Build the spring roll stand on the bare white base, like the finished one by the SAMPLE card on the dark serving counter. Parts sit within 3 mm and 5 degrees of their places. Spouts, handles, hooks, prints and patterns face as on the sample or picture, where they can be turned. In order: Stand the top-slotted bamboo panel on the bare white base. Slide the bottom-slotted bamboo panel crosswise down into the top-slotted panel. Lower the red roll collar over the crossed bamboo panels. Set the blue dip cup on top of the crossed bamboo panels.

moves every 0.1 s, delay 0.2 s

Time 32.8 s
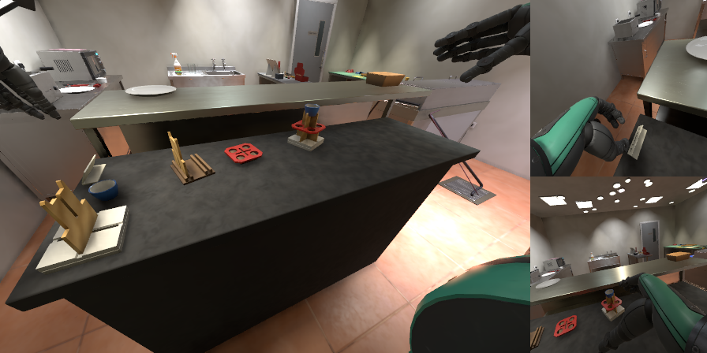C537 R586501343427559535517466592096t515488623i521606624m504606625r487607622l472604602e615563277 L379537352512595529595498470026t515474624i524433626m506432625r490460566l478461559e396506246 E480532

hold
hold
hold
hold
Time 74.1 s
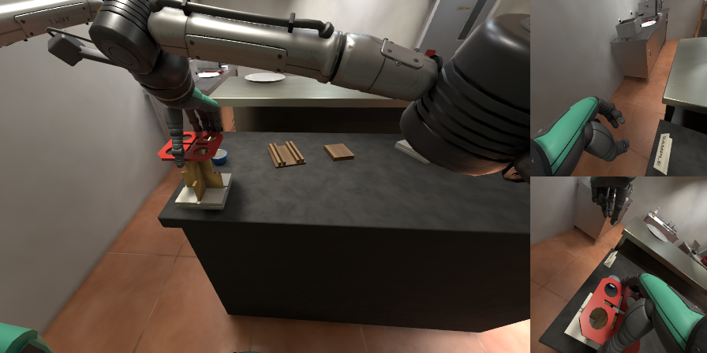C540 R462546334490599501506500600096t515481620i521608623m505602626r487604622l472599605e548512287 L430535393524595520570498429026t515474624i524433626m506432625r490460566l478461559e404508288 E508534

R497505502499501499500e493493497
R498504501e497493497
hold
hold
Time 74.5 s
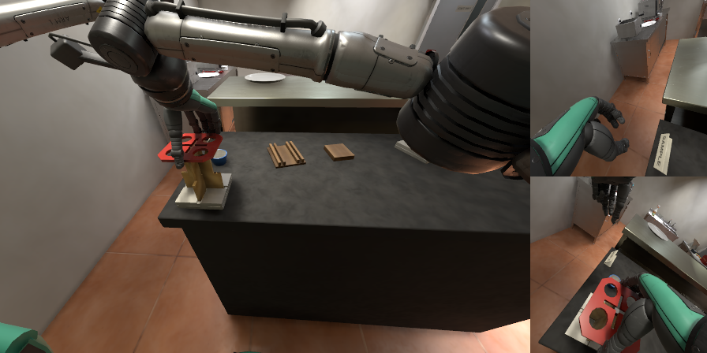C540 R461548335491600500507501600096t515481620i521608623m505602626r488604622l472599605e545510286 L430535393524595520570498429026t515474624i524433626m506432625r490460566l478461559e404508287 E508534

hold
Rt500507502i499492503r500499500
hold
hold
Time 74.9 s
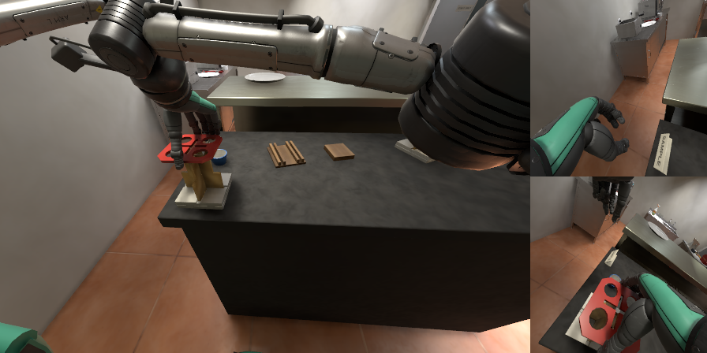C540 R461548335491600500507501600096t515481620i521608623m505602626r488604622l472599605e545510286 L430535393524595520570498429026t515474624i524433626m506432625r490460566l478461559e404508287 E508534

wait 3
R501501499
R501501499500499500500
R501502499
R500502500t497507502i500492503
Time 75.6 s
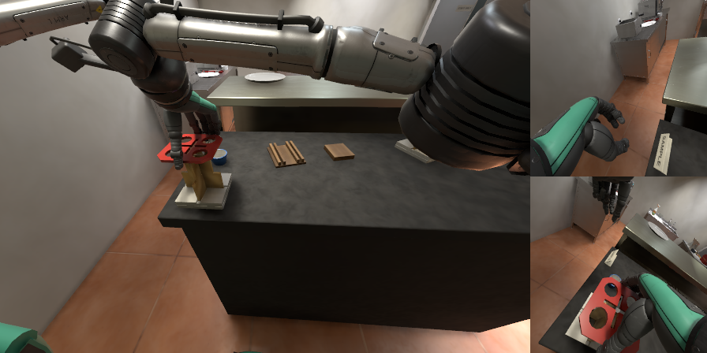C540 R461548334491600500507501600096t516481620i521608623m505602626r487605622l472599605e546510286 L430535393524595520570498429026t515474624i524433626m506432625r490460566l478461559e404508287 E508534

R500503500
R500502500
hold
hold
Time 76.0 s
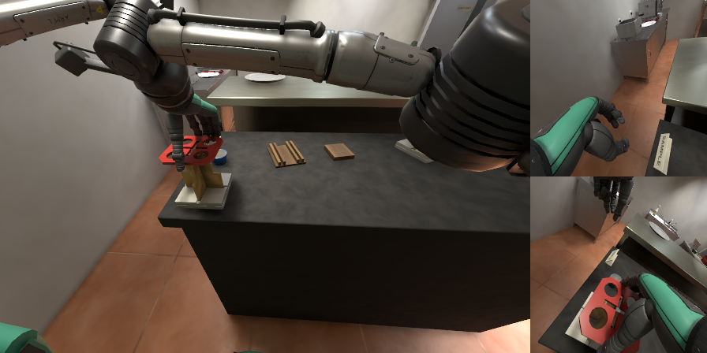C540 R461549335491600500507501600096t516481620i521608623m505602626r487605622l472599605e546510286 L430535393524595520570498429026t515474624i524433626m506432625r490460566l478461559e404508287 E508534

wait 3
R500504499
R500510499
R501517500
R501520500
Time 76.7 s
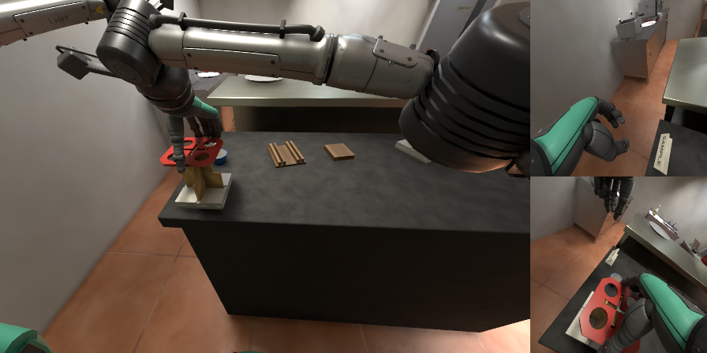C540 R461551334491600500507501600096t515481620i521608623m505602626r487605622l472599605e546511286 L430535393524595520570498429026t515474624i524433626m506432625r490460566l478461559e404508287 E508534

R501522500
R501521500
R501517499
R501512500t499505501i500494502m500497500l500499500
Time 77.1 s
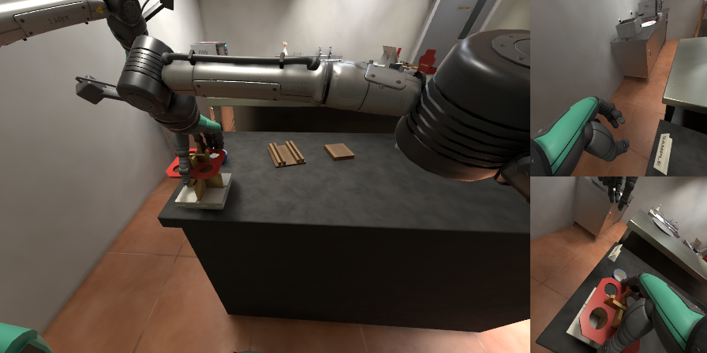C540 R462560335491600500507501600096t515481620i521608623m505602626r487605622l472599605e547515288 L430535393524595520570498429026t515474624i524433626m506432625r490460566l478461559e404508287 E508534

R501507500t500502501i500498501m500499500r500499500l500500501
Rt500499500i500501500m500501500r500501500l500501500
Rt500499499i500502499m500502500r500502500
Rt500499499i500502499m500502500r500503499l500502499
